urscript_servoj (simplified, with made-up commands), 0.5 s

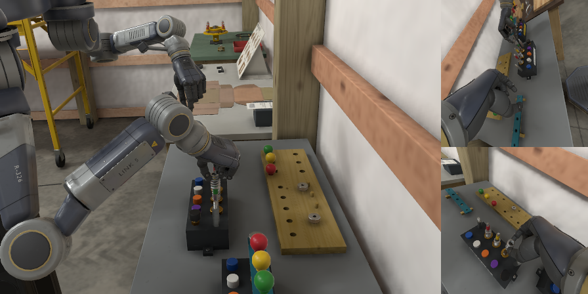R joints 51 33 -68 110 45 -78 18, 448 -73 160, -14 32 -94, 92 38 0, 7, tips 15 31 124, 16 60 125, 7 45 63, -10 43 56, -22 42 51. L joints 89 71 -84 117 97 -73 -37, 362 245 213, 0 0 -100, -47 88 0, 15, tips 15 -25 124, 16 -68 125, 6 -43 74, -10 -40 66, -21 -39 59. Torso joints 677. Base. Camera 482 -848 598, -2 90 -43, 100 1 -4
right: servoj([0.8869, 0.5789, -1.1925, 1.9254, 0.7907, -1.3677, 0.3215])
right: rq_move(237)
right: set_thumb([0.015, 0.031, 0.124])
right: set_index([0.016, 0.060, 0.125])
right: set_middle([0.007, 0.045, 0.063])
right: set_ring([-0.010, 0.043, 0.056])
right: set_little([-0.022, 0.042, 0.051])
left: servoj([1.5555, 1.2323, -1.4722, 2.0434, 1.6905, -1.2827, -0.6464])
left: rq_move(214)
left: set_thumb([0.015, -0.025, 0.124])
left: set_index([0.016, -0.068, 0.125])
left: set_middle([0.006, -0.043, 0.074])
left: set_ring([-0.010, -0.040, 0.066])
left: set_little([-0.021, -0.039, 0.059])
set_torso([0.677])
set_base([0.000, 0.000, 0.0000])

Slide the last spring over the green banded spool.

right: servoj([0.9960, 0.4460, -1.3018, 1.8455, 0.7181, -1.2558, 0.1830])
right: rq_move(255)
right: set_thumb([0.016, 0.043, 0.121])
right: set_index([0.017, 0.049, 0.121])
right: set_little([-0.021, 0.041, 0.051])
left: servoj([1.5547, 1.2331, -1.4710, 2.0432, 1.6913, -1.2832, -0.6456])
left: rq_move(213)
left: set_index([0.015, -0.068, 0.125])
left: set_little([-0.021, -0.039, 0.060])
